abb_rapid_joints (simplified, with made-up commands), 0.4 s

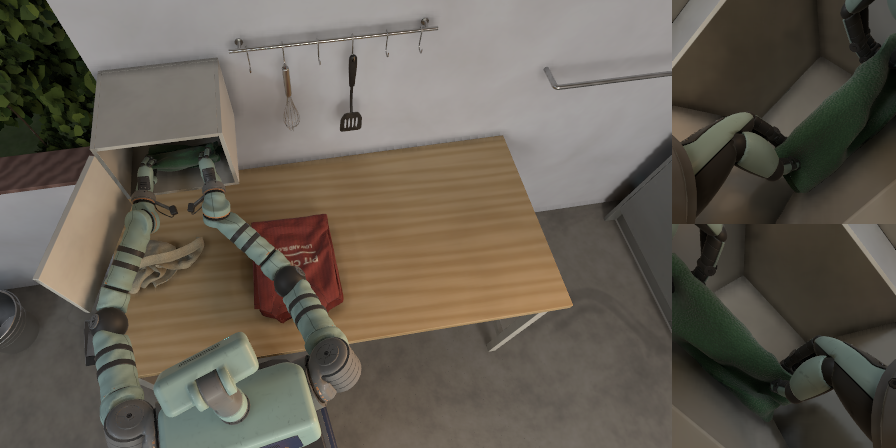R joints 71 5 -19 56 -31 -49 77, 769 -47 1172, 86 -8 -51, 51 -5 86, 6, tips 12 32 104, 17 50 106, 2 51 105. L joints 73 28 -40 57 158 25 -114, 792 112 1171, 84 -17 -51, -50 10 -86, 7, tips 13 -28 104, 18 -47 106, 8 -48 106. Torso joints 282. Base. Camera -145 -171 2335, 44 -14 -89, -30 -96 0
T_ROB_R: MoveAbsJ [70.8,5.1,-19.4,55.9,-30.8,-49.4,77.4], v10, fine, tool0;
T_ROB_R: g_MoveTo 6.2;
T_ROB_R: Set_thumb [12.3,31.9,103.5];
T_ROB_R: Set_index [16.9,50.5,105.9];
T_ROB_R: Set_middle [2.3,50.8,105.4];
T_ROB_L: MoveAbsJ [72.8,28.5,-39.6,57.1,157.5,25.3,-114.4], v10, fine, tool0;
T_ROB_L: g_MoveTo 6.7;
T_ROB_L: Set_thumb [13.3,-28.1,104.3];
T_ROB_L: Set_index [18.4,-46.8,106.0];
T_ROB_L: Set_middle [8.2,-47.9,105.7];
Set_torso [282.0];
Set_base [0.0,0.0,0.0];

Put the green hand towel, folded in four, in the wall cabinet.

T_ROB_R: MoveAbsJ [69.0,4.3,-18.4,57.1,-26.3,-51.2,73.4], v60, fine, tool0;
T_ROB_R: g_MoveTo 0.0;
T_ROB_R: Set_thumb [17.7,64.5,85.1];
T_ROB_R: Set_index [16.1,24.7,92.7];
T_ROB_R: Set_middle [3.7,37.6,98.7];
T_ROB_L: MoveAbsJ [73.1,30.5,-44.7,58.4,163.9,27.9,-116.5], v80, fine, tool0;
T_ROB_L: g_MoveTo 0.0;
T_ROB_L: Set_thumb [18.0,-63.9,84.5];
T_ROB_L: Set_index [15.4,-21.4,91.9];
T_ROB_L: Set_middle [4.0,-33.3,98.1];
Set_base [0.1,0.0,0.0];
